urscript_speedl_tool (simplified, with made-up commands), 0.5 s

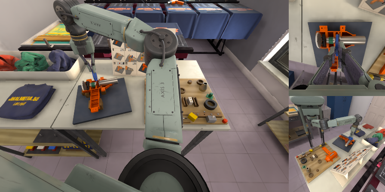R -274 360 491, -3 100 -1, 97 3 25, 7. Base. Head 20 50. Camera 536, 0 77 64, 100 0 0

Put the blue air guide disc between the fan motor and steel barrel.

speedl(in_tool([0.003, -0.005, 0.033, 0.01, -0.01, 0.00]), a=5)
rq_move(245)
set_base([0.000, 0.000, 0.000])
set_head([0.00, 0.00])
